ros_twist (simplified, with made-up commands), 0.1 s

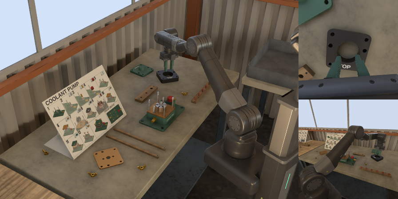R 764 -186 68, 0 1 -100, -15 -99 -1, 32. Base. Camera -678 1226 1169, 63 -55 -55, -65 -76 1

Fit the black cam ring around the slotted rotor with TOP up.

twist: {linear: {x: 0.002, y: 0.002, z: 0.006}, angular: {x: 0.05, y: 0.00, z: 0.06}}
gripper: {position: 0.032}
cmd_vel: {linear: {x: 0.000, y: 0.000}, angular: {z: 0.00}}
